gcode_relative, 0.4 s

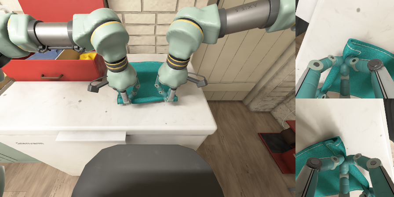R 430 -68 52, 9 9 -99, -56 83 2, 0, tips 0 -10 143, 8 6 144, -3 0 140. L 420 71 52, 10 -8 -99, 44 90 -3, 1, tips 0 9 143, 8 -7 144, -5 -3 142. Base. Head 0 48. Camera 104 0 401, 67 0 -75, 0 -100 0

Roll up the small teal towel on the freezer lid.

T1 G91 G1 X-0.5 Y0.5 Z1.6 A-0.6 B14.2 C0.5 S15.8
T1 M100 (thumb) 0.0 1.1 0.1
T2 G91 G1 X-0.5 Y-1.5 Z2.4 A-1.3 B13.8 C-0.8 S15.5
